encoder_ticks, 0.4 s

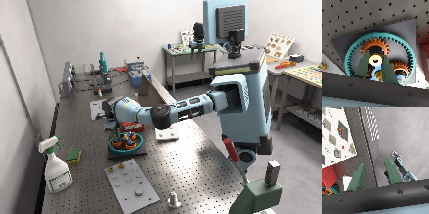R joints 131 54 -77 118 -69 109 112, 367 -250 365, 19 -1 -98, -69 -72 -12, 41. L joints 89 46 -70 55 -104 92 -165, 580 462 76, 0 0 -100, 15 -99 0, 26. Torso joints 494. Base. Camera -192 1319 833, 43 -78 -46, -89 -46 -5
3534,2664,1167,3385,1265,3285,3324,41,3056,2567,1257,2668,864,3094,175,26,494,0,0,2048

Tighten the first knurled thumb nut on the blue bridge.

3533,2664,1167,3386,1265,3284,3324,41,3056,2567,1259,2669,863,3098,209,41,494,0,0,2048
